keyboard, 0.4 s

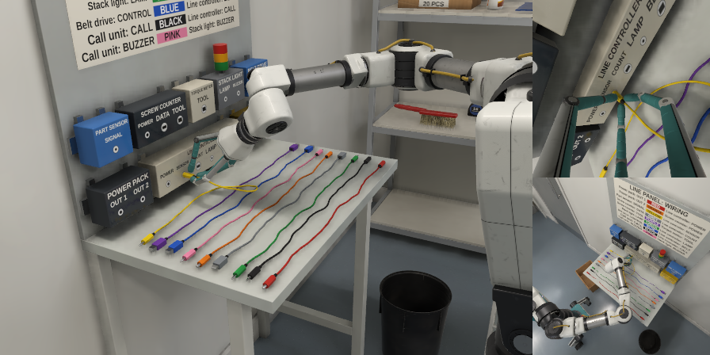R -192 518 1187, -66 64 40, 54 77 -33, 13, tips 0 -15 199, 11 6 199, -11 6 199. Base. Camera 584, -2 41 91, 100 4 0

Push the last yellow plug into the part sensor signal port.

> d27 r29 s16 q1 z5
